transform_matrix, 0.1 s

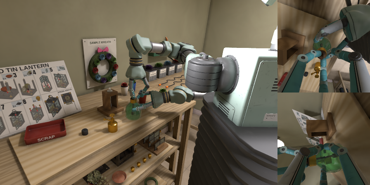R 321 438 76, -1 98 -21, -50 -19 -85, 49, tips 0 -8 147, 9 3 147, -69 39 148. L 285 436 138, 0 0 -100, 6 -100 0, 26, tips 0 32 147, 13 -9 148, -13 -9 148. Base. Camera -471 429 450, 93 -1 -37, 0 -100 2
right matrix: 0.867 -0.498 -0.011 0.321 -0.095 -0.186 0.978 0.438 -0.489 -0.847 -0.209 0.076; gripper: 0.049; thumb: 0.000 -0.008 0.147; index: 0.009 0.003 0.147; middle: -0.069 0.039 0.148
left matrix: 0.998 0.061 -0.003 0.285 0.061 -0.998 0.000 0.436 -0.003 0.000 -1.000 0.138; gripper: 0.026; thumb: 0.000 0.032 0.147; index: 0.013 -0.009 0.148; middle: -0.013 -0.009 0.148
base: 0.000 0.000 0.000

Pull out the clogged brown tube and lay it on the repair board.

right matrix: 0.867 -0.498 -0.011 0.321 -0.095 -0.187 0.978 0.438 -0.489 -0.847 -0.210 0.076; gripper: 0.034; index: -0.004 0.008 0.142; middle: -0.052 0.030 0.153
left matrix: 0.998 0.061 -0.004 0.286 0.061 -0.998 0.000 0.436 -0.004 0.000 -1.000 0.187; gripper: 0.012; index: 0.008 -0.008 0.146; middle: -0.008 -0.009 0.146
